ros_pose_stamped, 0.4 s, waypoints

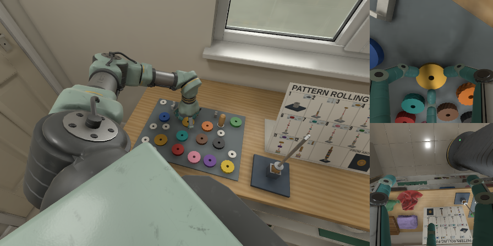R 385 -400 465, 0 0 -100, 0 100 0, 142, tips 0 -82 147, 71 41 147, -71 41 147. L 437 438 16, -1 0 -100, 100 -3 -1, 50, tips 0 33 135, 29 -17 135, -29 -16 135. Base. Head 48 52. Camera 74 55 694, 40 45 -79, 74 -67 0
right_pose: {position: {x: 0.3853, y: -0.4002, z: 0.4646}, orientation: {x: 0.000, y: -1.000, z: -0.001, w: 0.000}}
right_gripper: {position: 0.1421}
right_thumb: {thumb_x: 0.0000, thumb_y: -0.0818, thumb_z: 0.1467}
right_index: {index_x: 0.0707, index_y: 0.0408, index_z: 0.1467}
right_middle: {middle_x: -0.0707, middle_y: 0.0408, middle_z: 0.1467}
left_pose: {position: {x: 0.4369, y: 0.4375, z: 0.0161}, orientation: {x: -0.719, y: -0.695, z: 0.002, w: 0.002}}
left_gripper: {position: 0.0502}
left_thumb: {thumb_x: 0.0000, thumb_y: 0.0331, thumb_z: 0.1350}
left_index: {index_x: 0.0287, index_y: -0.0168, index_z: 0.1349}
left_middle: {middle_x: -0.0287, middle_y: -0.0162, middle_z: 0.1347}
base: {forward: 0.0000, left: 0.0000, turn_left: 0.000}
head: {pan: 0.839, tilt: 0.916}

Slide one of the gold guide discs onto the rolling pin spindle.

right_pose: {position: {x: 0.3854, y: -0.4001, z: 0.4647}, orientation: {x: -0.001, y: -1.000, z: -0.001, w: 0.000}}
left_pose: {position: {x: 0.4372, y: 0.4362, z: 0.0292}, orientation: {x: -0.719, y: -0.695, z: 0.002, w: 0.002}}
left_gripper: {position: 0.0349}
left_thumb: {thumb_x: 0.0000, thumb_y: 0.0251, thumb_z: 0.1321}
left_index: {index_x: 0.0177, index_y: -0.0108, index_z: 0.1298}
left_middle: {middle_x: -0.0178, middle_y: -0.0102, middle_z: 0.1296}
base: {forward: 0.0000, left: -0.0001, turn_left: 0.000}
